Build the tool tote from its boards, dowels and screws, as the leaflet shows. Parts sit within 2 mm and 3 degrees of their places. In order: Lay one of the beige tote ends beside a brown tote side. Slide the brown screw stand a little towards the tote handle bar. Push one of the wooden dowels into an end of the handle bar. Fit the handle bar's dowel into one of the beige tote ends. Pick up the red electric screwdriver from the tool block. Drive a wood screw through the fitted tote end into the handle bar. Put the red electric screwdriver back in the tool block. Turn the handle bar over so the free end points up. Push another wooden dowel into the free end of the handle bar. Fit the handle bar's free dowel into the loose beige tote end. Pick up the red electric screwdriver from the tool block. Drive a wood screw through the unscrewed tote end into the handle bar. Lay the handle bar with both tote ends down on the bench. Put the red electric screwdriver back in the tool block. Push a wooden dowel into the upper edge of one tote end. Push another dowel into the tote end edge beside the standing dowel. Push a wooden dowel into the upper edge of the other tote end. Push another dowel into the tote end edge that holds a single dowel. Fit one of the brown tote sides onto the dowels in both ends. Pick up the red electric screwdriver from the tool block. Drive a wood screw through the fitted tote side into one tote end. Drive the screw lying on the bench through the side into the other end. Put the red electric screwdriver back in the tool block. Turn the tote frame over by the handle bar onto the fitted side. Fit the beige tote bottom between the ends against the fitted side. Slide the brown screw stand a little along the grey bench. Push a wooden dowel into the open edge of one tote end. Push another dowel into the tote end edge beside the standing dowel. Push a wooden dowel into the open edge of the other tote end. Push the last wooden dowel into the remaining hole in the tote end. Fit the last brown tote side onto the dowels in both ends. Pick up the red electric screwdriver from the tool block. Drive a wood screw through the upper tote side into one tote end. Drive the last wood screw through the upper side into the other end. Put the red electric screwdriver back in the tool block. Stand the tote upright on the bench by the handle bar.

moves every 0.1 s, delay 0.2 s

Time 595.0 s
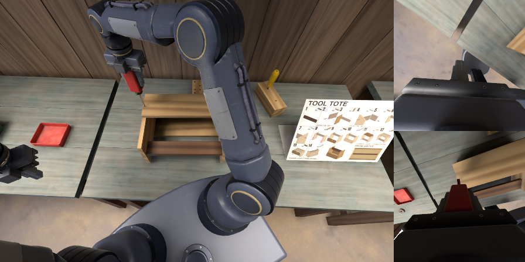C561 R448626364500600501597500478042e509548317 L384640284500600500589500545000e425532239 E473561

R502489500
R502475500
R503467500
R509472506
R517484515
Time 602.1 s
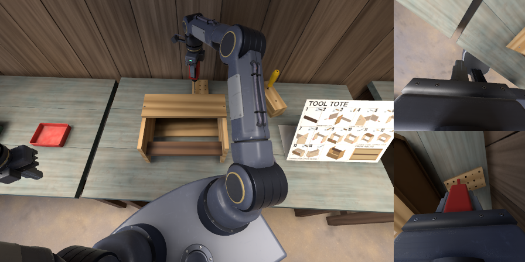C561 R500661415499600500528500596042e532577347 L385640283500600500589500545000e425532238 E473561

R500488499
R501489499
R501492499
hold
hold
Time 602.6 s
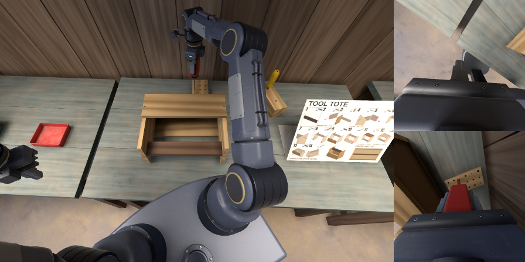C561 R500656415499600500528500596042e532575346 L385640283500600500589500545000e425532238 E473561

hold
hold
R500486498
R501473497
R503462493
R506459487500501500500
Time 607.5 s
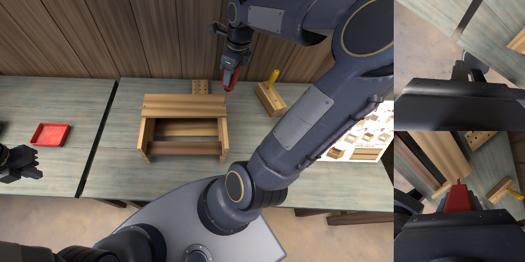C561 R532622364498600501551500586042e561535296 L384640284500600500589500545000e425532238 E473561

R501510499
hold
hold
R501510499
hold
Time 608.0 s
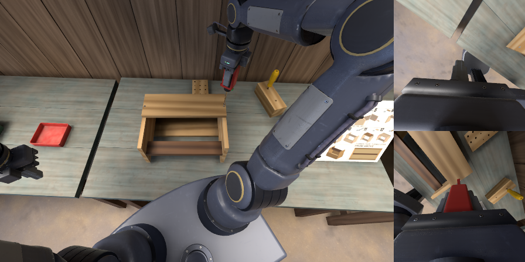C561 R532622364499600501551500586042e561535296 L384640284500600500589500545000e425532239 E473561

hold
hold
R501509499
R501509499
R501509499
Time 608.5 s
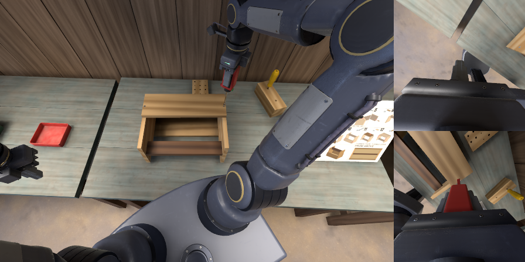C561 R532622364499600501551500586042e561535297 L384640284500600500589500545000e425532239 E473561

R501509499
R501510499
hold
hold
hold
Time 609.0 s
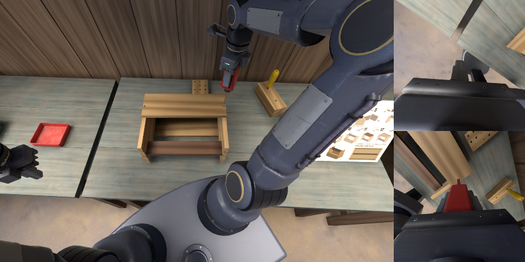C561 R532623364499600501550500586042e561535297 L384640284500600500589500545000e425532239 E473561

R501509499
R501509499
R501509499
R501510499
hold
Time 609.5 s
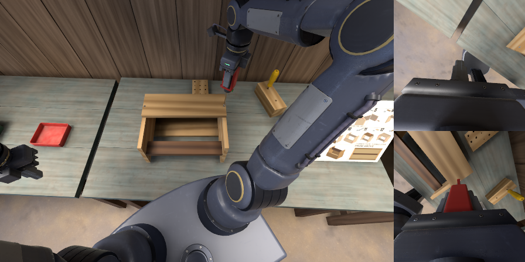C561 R532623364499600501550500586042e561535297 L384640284500600500589500545000e425532239 E473561

hold
hold
R501509499
R501510499
hold
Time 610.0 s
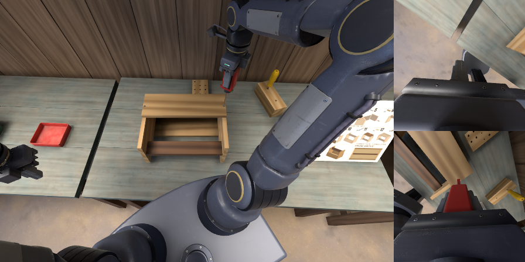C561 R532624364499600501550500586042e561535297 L384640284500600500589500545000e425532239 E473561

hold
hold
R501510499
hold
hold
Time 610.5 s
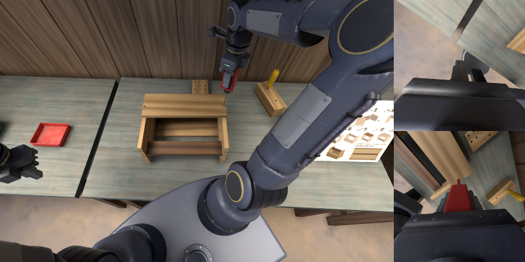C561 R532624364499600501550500587042e561535297 L384640284500600500589500545000e425532239 E473561

hold
R501510499
hold
hold
hold
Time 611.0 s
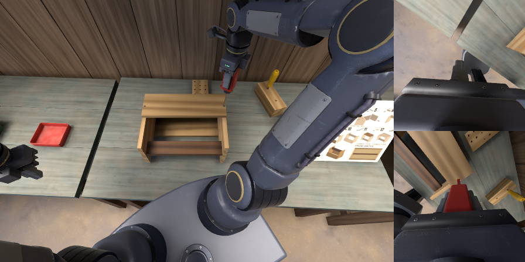C561 R532624364499600501550500587042e561535297 L384640284500600500589500545000e425532239 E473561

R501510499
hold
hold
R501510499
hold
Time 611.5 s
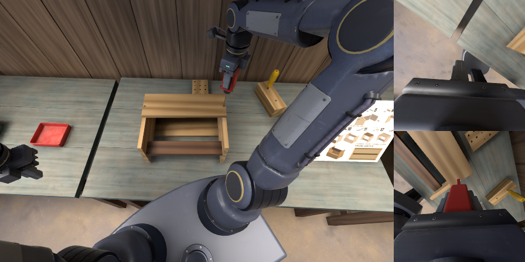C561 R532625364499600501550500587042e561535297 L384640284500600500589500545000e425532239 E473561

hold
R501510499
hold
hold
R501510499
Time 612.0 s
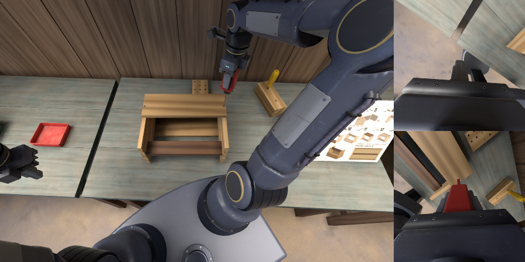C561 R532625364499600501550500587042e561535298 L384640284500600500589500545000e425532239 E473561

hold
hold
R501510499
hold
R501510499
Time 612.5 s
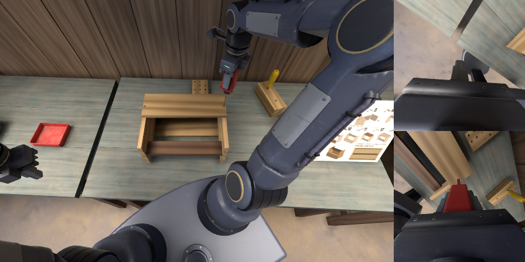C561 R532625364499600501550500587042e561535298 L384640284500600500589500545000e425532239 E473561

hold
R501510499
hold
R501510499
hold
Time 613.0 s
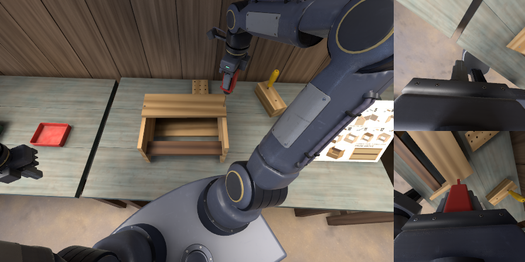C561 R532625364499600501550500587042e561535298 L384640284500600500589500545000e425532239 E473561

hold
R501511499
hold
R501510499
hold
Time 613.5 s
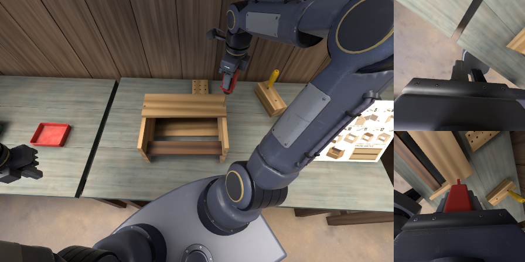C561 R532626364499600501549500587042e561535298 L384640284500600500589500545000e425532239 E473561

hold
hold
hold
hold
hold
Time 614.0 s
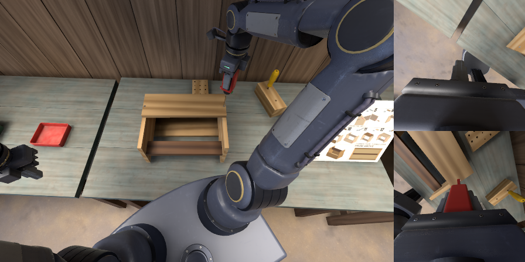C561 R532625364499600501549500587042e561535298 L384640284500600500589500545000e425532239 E473561

hold
R501511500
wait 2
R501511499
hold
R501504499
R501493499
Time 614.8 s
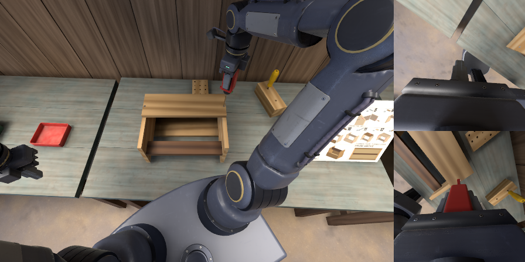C561 R532626364499600501549500587042e560535298 L384640284500600500589500545000e425532239 E473561

R501480499
R501468499500502500500
R506472501500507500500
R513487504500516500500
R517499507500520500500
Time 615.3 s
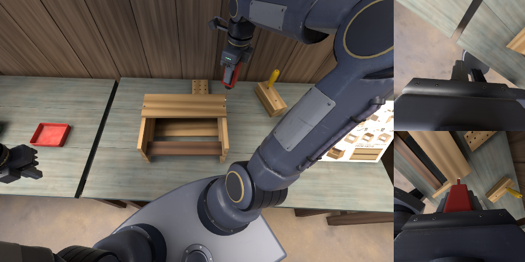C561 R533616364499600501555500584042e561534294 L384640284500600500589500545000e425532238 E473561

R518505507500520500500
R518507506500519500500
R519508507500519500500
R520508507500519500500
R522509508500519500500
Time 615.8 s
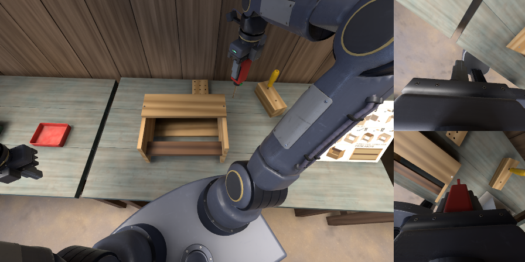C561 R542618368499600501581501559042e561535295 L384640284500600500589500545000e425532238 E473561

R522509508500519499500
R522509508500518499500
R522509509501518500500
R523509509501518500500
R524510509500519500500
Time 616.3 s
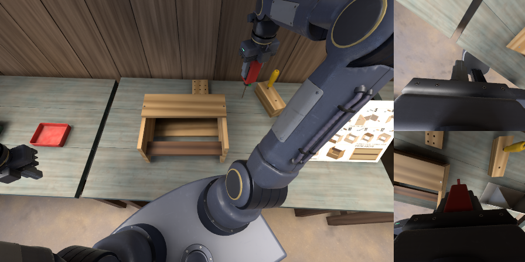C561 R554624373499600501596500528042e561536300 L384640284500600500589500545000e425532238 E473561

R525511509500519500500
R526511509500519500500
R524510509500518500500
R522509508500518500500
R521508508500518499500
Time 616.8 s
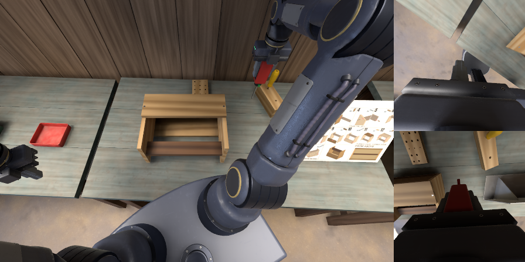C561 R567630379499600501600501493042e562540307 L384640284500600500589500545000e425532238 E473561

R521508508501518499500
R522509509501519500500
R523509508500519500500
R524509509500519500500
R523509508500518500500
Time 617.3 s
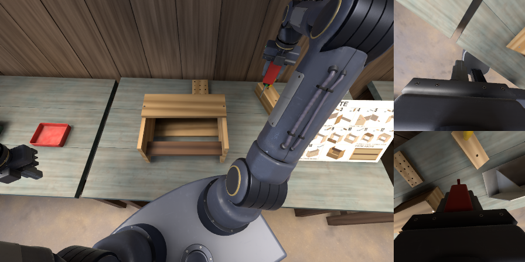C561 R579636384500600501591500459042e563544314 L384640284500600500589500545000e425532238 E473561

R521509508501517500500
R522509508501518499500
R521508508500518499500
R521508508500519500500
R521508507500519500500
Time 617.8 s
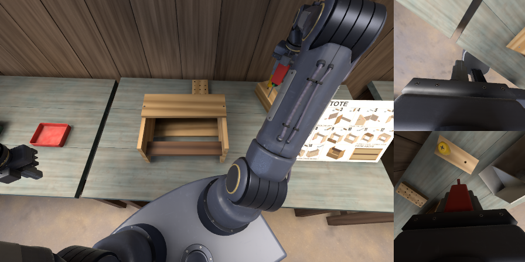C561 R591642389501600501573500431042e564551322 L384640284500600500589500545000e425532238 E473561

R520508507501519500500
R518507506501518499500
R517506506501519499500
R517506506500521500500
R514509505500518500500
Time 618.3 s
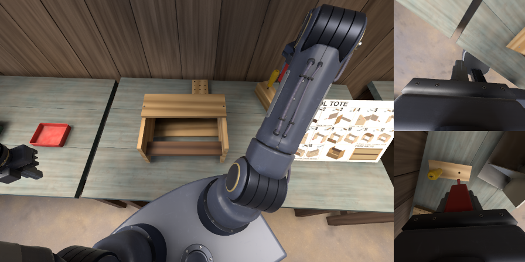C561 R601647393501600501544500410042e567558328 L384640283500600500589500545000e425532238 E473561

R508513503501510500500
R503511500501504500500
hold
hold
hold
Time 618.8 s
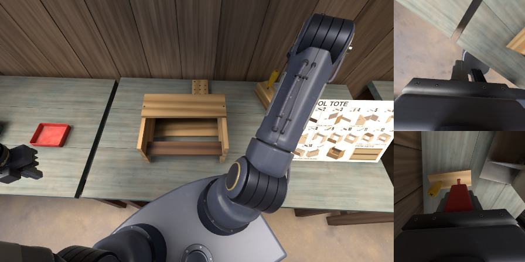C561 R605653395501600501527501404042e568563332 L384640283500600500589500545000e425532238 E473561

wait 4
R499498499
hold
hold
hold
R499504498
R498510498
R499513498
R499512499
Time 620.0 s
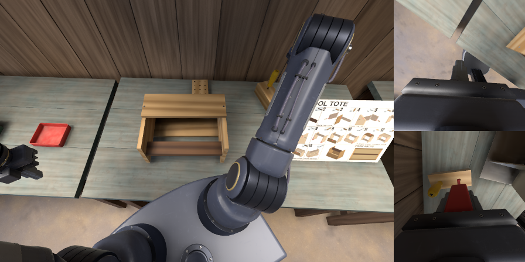C561 R605654395501600501528501404042e568564333 L384640283500600500589500545000e425532238 E473561

R500511498
R500509499
R499505499
R499500499
hold
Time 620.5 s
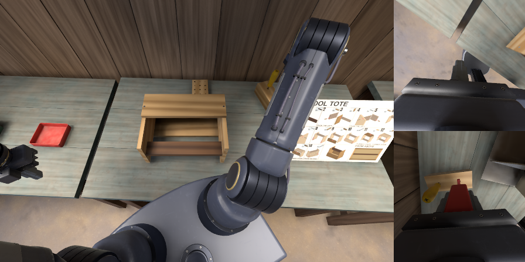C561 R605661395501600501528501404042e569566334 L384640283500600500589500545000e425532238 E473561

hold
R499505499
R499512499
R499515498
R500514498500500500500
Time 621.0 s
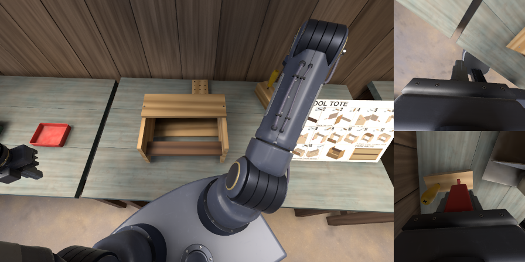C561 R605664395501600501528501404042e569568335 L384640283500600500589500546000e425532238 E473561

R500513499
R500510499
R499504499
hold
hold
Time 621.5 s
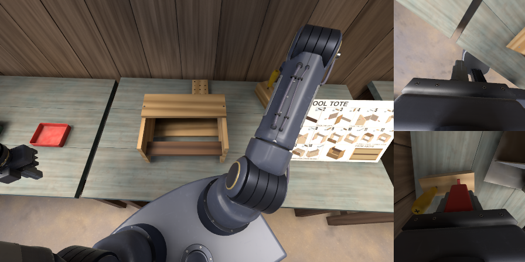C561 R605671395501600501528500404042e569571337 L384640283500600500589500545000e425532238 E473561

R500498498500500500524
hold
hold
hold
hold
R499500499
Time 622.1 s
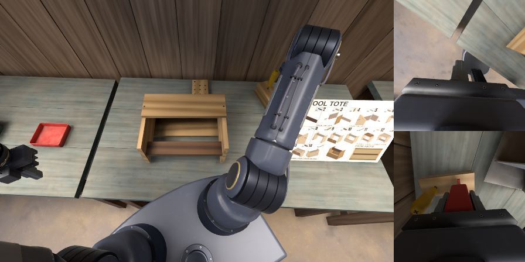C561 R605671395502600501528500404063e570571337 L384640283500600500589500545000e425532238 E473561

hold
hold
hold
R500487499 L502499510502499505500
R500475499 L505500524503497510500
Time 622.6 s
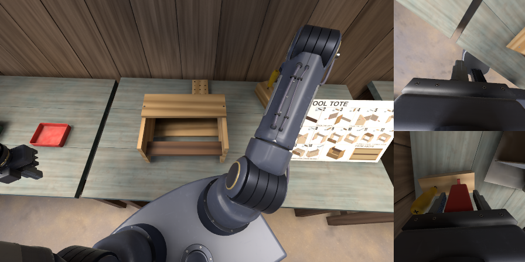C561 R605671395502600501528500404066e569571337 L384640284500600500589500545000e425532238 E473561

R500467499 L509501538506495514500
R500466499 L512502548510495517500
R500464499 L514504549513497515500
R499465498500499500500 L514507545515498511500
R493472494500494500500 L514510536517499506500
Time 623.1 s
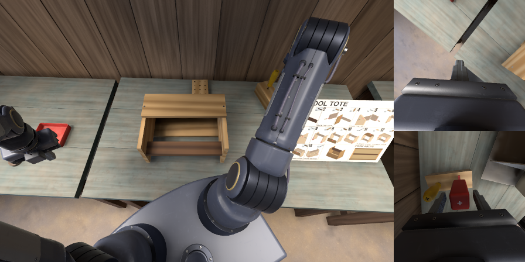C561 R605655395502600501528501404066e568564333 L389641304475596513584515553000e436532248 E473561

R487479491500489500500 L517512532519500502500
R482487488499486500500 L524517529523500496500
R480491487499484500500 L530521527527500490500
R478494487499483500500 L531519519527499486500
R477494486500484500500 L530515512526498484500e443514497
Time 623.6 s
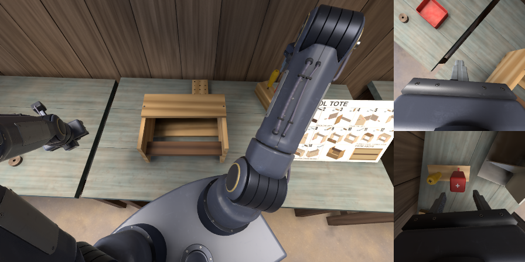C561 R598646391501600501546500411066e565555326 L401649322476585546583493556000e435535256 E473561

R476494485500484500500 L529512507525497481500e441521500
R474493483500483500500 L528510503526497478500e441528504
R471493482499482500500 L524507499526496476500
R469493481499482501500 L521505495524495475500
R464491478499479501500 L516503492523494475500
